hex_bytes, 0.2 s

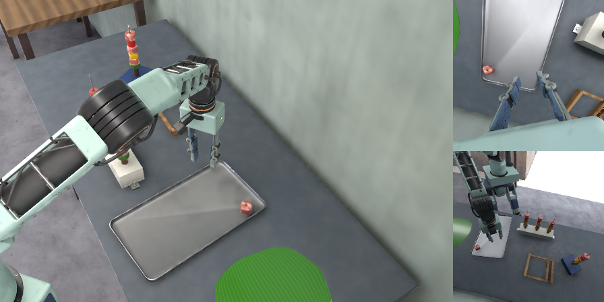R -55 916 835, -1 100 0, -92 0 39, 43. Base. Camera 1042, 0 73 68, 100 -1 0

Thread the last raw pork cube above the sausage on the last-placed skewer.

8A75C58B07F87FD6F5AFC800800800
